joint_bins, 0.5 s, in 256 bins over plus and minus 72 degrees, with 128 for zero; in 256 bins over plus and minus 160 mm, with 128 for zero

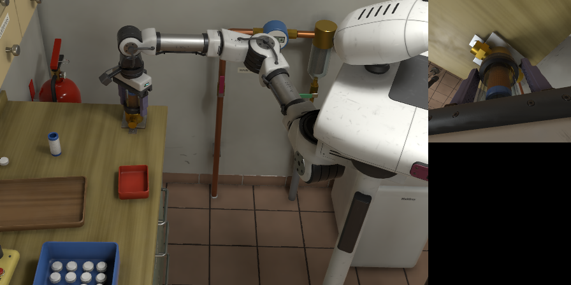R joints 49 103 -86 83 -78 95 -41, 811 -70 55, 1 0 -100, 97 -25 1, 70. Torso joints 528. Base. Camera 95 1059 1142, 28 -68 -68, -91 -41 4

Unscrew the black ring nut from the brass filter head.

128 134 121 128 134 122 232 162 128 128 128 128
